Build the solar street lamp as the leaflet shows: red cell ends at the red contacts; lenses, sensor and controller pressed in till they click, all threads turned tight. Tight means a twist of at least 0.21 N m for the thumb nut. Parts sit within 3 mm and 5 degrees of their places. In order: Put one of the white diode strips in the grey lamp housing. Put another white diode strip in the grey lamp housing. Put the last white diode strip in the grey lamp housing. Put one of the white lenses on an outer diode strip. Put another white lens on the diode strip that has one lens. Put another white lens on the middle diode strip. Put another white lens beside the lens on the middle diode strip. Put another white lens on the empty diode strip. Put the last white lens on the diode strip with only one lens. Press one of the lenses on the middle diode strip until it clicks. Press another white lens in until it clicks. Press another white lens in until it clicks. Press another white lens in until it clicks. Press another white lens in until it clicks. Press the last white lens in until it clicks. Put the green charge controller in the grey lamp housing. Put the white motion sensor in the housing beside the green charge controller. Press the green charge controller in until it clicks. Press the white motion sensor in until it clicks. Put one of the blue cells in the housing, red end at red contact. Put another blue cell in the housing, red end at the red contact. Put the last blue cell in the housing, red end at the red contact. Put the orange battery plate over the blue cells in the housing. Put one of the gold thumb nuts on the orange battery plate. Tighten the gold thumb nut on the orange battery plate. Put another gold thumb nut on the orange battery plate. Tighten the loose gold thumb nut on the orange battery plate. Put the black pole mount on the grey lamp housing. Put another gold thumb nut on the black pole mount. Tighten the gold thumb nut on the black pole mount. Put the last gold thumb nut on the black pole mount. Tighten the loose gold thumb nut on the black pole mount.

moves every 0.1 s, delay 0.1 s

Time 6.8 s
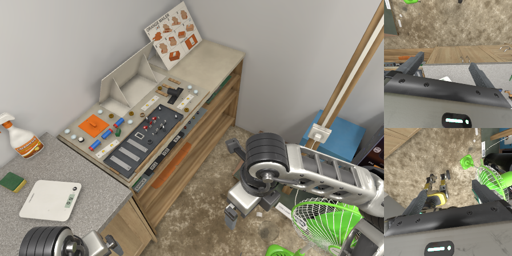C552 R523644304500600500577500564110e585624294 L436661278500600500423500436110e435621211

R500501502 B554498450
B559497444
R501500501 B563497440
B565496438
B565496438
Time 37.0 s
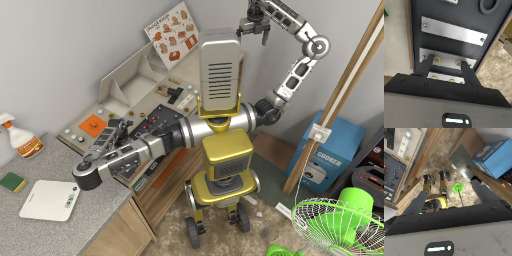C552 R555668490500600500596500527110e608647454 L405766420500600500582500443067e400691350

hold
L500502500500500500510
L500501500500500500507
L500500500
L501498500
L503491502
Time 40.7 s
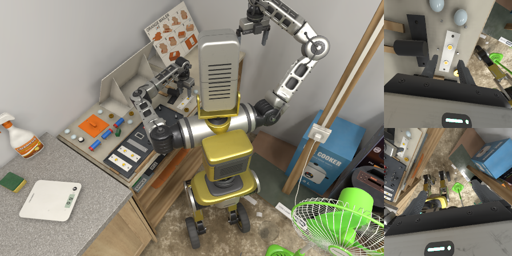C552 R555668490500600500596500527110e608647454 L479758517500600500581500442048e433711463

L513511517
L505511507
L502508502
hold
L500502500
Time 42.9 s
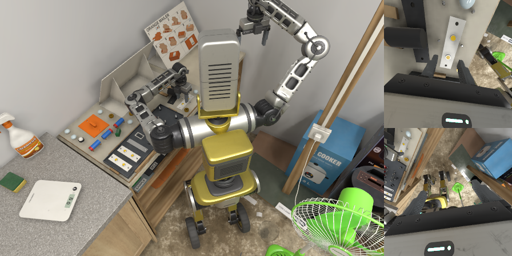C552 R555668490500600500596500527110e608648454 L472763507500600500581500442048e421715456

L501519499
L500521499499501499500
L500518500
L500511500500500500500
hold
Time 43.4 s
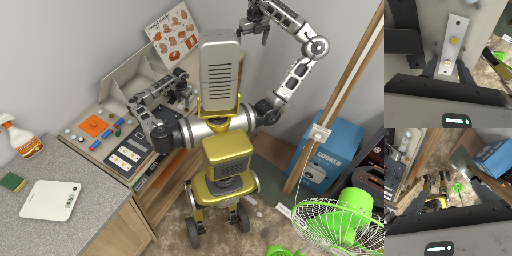C552 R555668490500600500596500527110e608647454 L472771507500600499581499441048e421719455

hold
L500500500500500500460
L500500500500500500460
L500500500500500500464
hold
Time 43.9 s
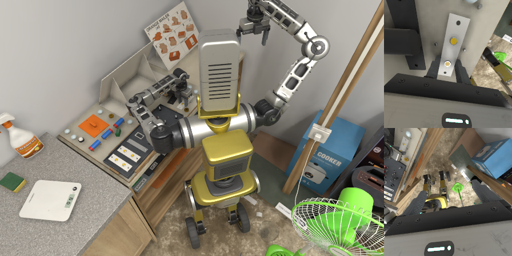C552 R555668490500600500596500527110e608648454 L472772507500600500581500441035e421719455

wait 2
L499491499500501500500
L495480495500503500500
L484471483500511500500
L471469470500520500500
L461473460500526500500
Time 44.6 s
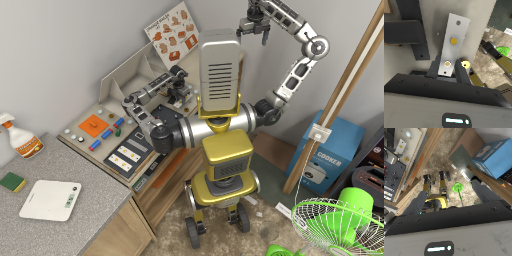C552 R555668490500600500596500527110e608648454 L466761499500600500570500429035e413714450

L457480455499529500500
L455486453499530500500
L454490452499531500500
L454494451499531500500
L454496451499531501500
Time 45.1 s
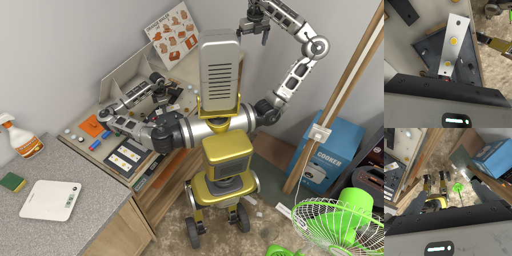C552 R555668490500600500596500527110e608648454 L443753473500600501522500402035e392710423

L454498451499532501500
L454500451499532500500
L454503451499531500500
L455506452500530500500
L459510458500528500500
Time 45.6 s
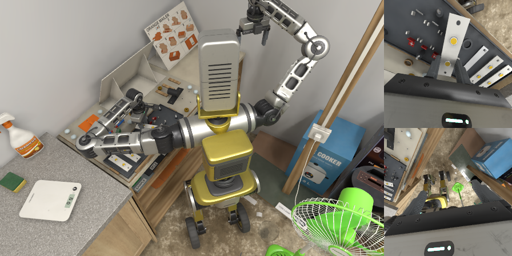C552 R555668490500600500596500527110e608648454 L417755444500600501460501408035e386703382

L466513465499524501500
L478514478499515501500
L490514490500507500500
L497510497
L499506499
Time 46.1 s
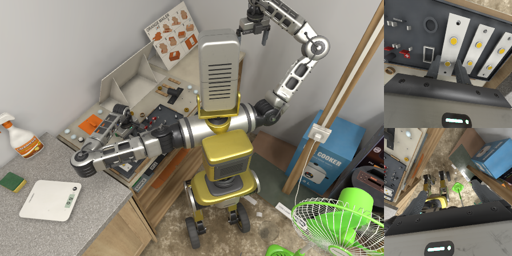C552 R555668490500600500596500527110e608648454 L410761435500600500443500418035e391698366

hold
L500501500
hold
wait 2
L500502501
L500504501
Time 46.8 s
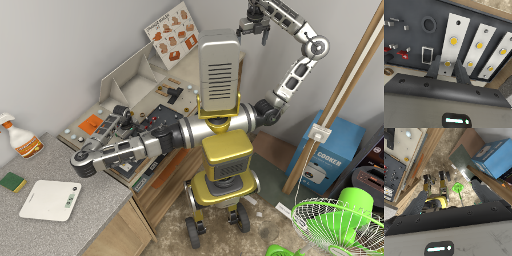C552 R555668490500600500596500527110e608648454 L409762436500600500444500417035e390698366

L500507500
L500509500500500501500
L500510500
L501510500
L500506500
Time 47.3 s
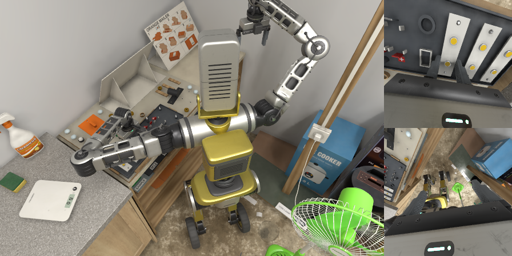C552 R555668490500600500596500527110e608647454 L409767436499600500444499417035e390698367

L500503500
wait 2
L500502500500500500510
L500501500500500500507
L500500500
L500496500
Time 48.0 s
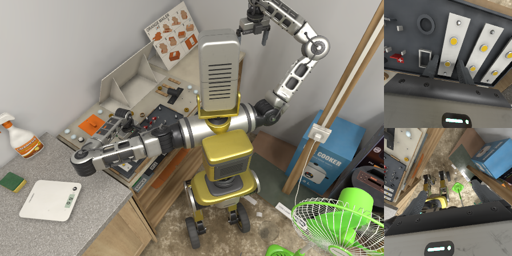C552 R555668490500600500596500527110e608648454 L409767436499600500444499417042e390698368

L498489501500498500500
L493483503501493501500
L478479507503480503500
L464479511505468504500
L457483513507461504500
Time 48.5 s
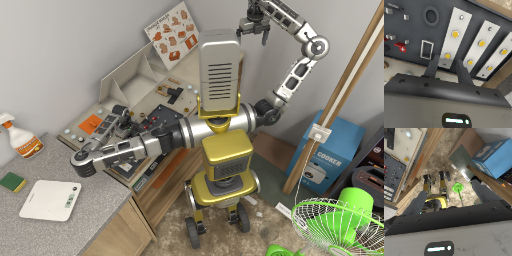C552 R555668490500600500596500527110e608648454 L403759437496600502462501408042e391697365

L455488514508459504500
L454491515509458504500
L454493515510458503500
L454495514511459502500
L455496514512459501500
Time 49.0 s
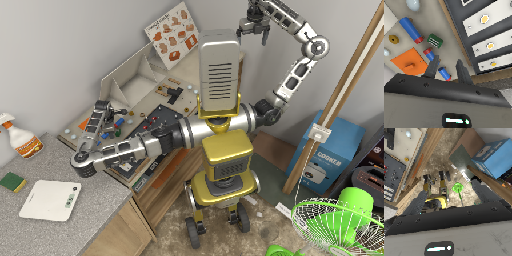C552 R555668490500600500596500527110e608648454 L375753445483598511544518412042e390697367

L455496514514460501500
L455497514514460500500
L455498514515460499500
L454499515516460499500
L455499515517461498500
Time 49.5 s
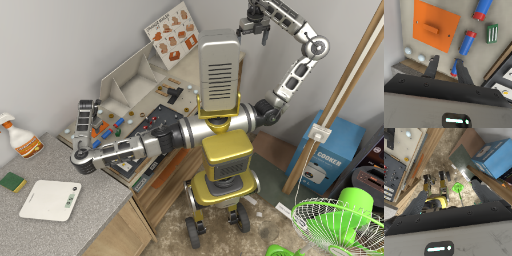C552 R555668490500600500596500527110e608648454 L353752451472594519588533465042e388699372

L455500515518462497500
L455501514519462497500
L454502514520462496500
L455504515521463495500e496506521
L456506515522464495500e497506524
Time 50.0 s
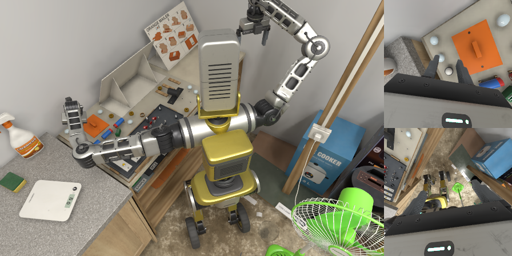C552 R555668490500600500596500527110e608647454 L328752457461588527587525543042e386703382

L459508513521468495500e498506524
L465511511518473495500e499507523
L478512508511483497500
L490511504505492499500
L497509501
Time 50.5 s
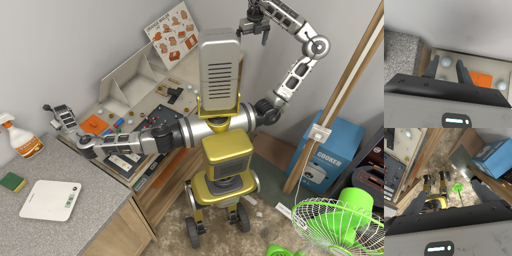C552 R555668490500600500596500527110e608647454 L310758462453582532557501582042e385707392

L500506500
L501504501
hold
hold
hold
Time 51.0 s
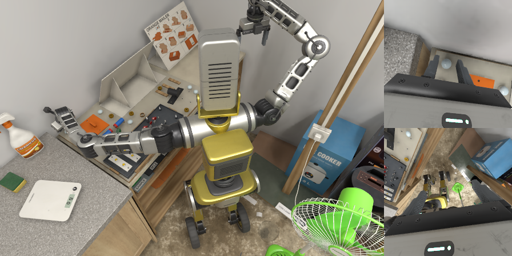C552 R555668490500600500596500527110e608647454 L310760462453582532556500583042e385707393

hold
L500510500
L501520500501500500500
L501524501
L501520501
L500512500
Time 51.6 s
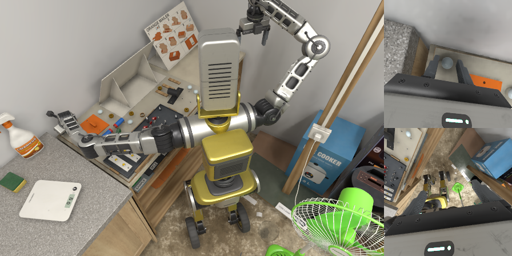C552 R555668490500600500596500527110e608647454 L310769463453582533557500582042e386709394

hold
hold
hold
L500499500500500500460
L500499500500500500460
L500500500500500500471
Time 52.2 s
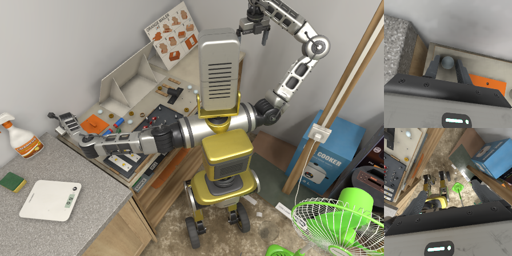C552 R555668490500600500596500527110e608647454 L310770462453582533556499583029e386710394

hold
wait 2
L502491499500501500500
L506481497500504500500
L519472488500514500500
L534468479500526500500
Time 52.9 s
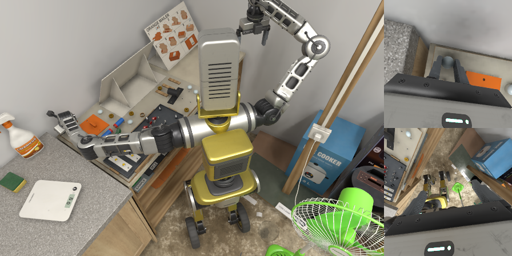C552 R555668490500600500596500527110e608647454 L316761459458582539568500574029e386706387

L546473471500536500500
L554480467500541499500e513478444
L557487465500543499500e517484450
L558490464500543499500e518491457
L559494463500544499500
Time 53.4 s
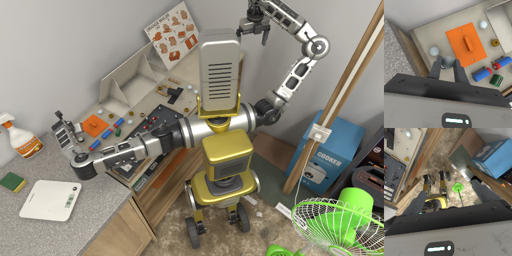C552 R555668490500600500596500527110e608647454 L342752444491582557599501516029e394696359

L559496462500544499500
L558499460500544499500
L558500459500544499500
L557503458500544499500
L555506458500543499500e512503484
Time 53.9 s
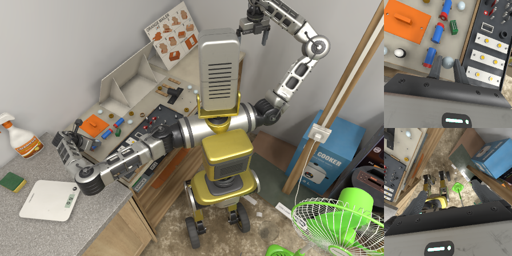C552 R555668490500600500596500527110e608647454 L374752424534582546580501440029e403694346

L549511462499538499500
L540514468499531500500
L525515480499520500500
L511514491500509499500
L502510498
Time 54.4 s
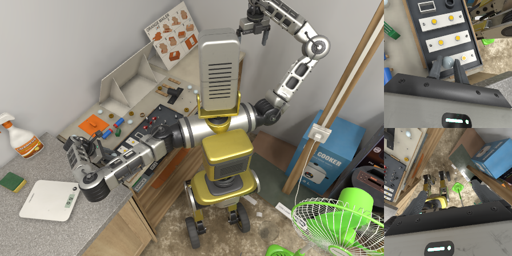C552 R555668490500600500596500527110e608647454 L392759411552582525544500410029e406695342

L500506500
hold
L500501500
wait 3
L500503500
L499506500
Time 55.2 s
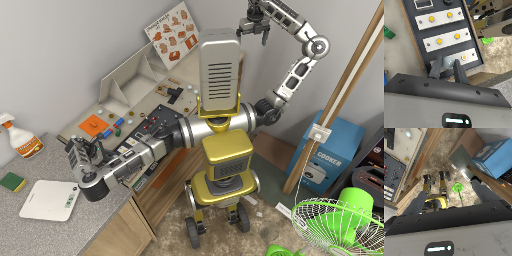C552 R555668490500600500596500527110e608647454 L392760411552582525544500410029e406695342

L499509500
L499510500
L500507500
hold
hold
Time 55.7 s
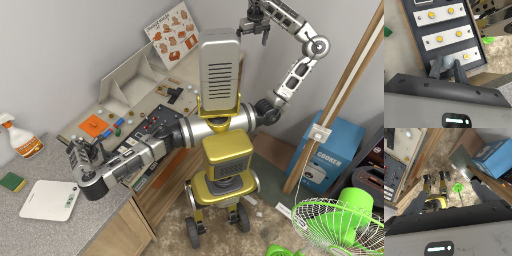C552 R556668490500600500596500527110e608647454 L392764411552582525544500410029e405695343

L500502500499500500514
L500501500
L500500500
L500496500
L498489501499499501500
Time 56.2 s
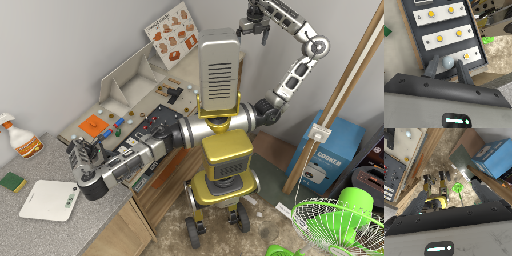C552 R555668490500600500596500527110e608647454 L392763411552582524544499410043e405695343

L492483505497495501500
L476479516491484503500
L461479526484472505500
L452484532482465506500e479500530
L448490534483462506500e479504533
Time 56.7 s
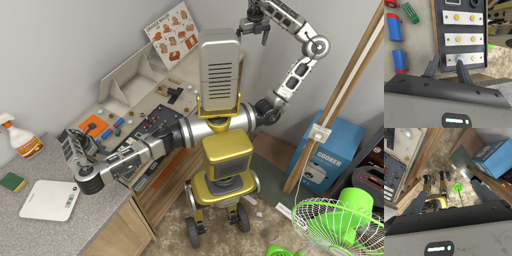C552 R555668490500600500596500527110e608647454 L376754420538589523573486433043e399693351

L447494535485460507500e480508535
L447497535487459507500
L446499535490458507500
L446502535492458508500
L446504535494458509500
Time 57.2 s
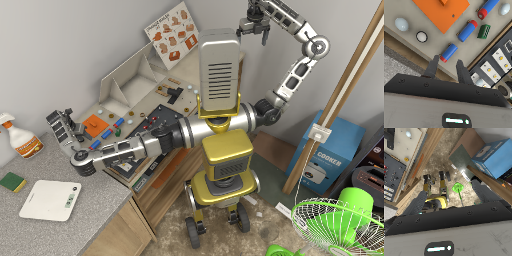C552 R555668490500600500596500527110e608647454 L347752438511597520599488506043e388699372

L447507534496458508500
L451511531498461508500
L458514526500467508500
L473514516501480506500
L488513507500491503500
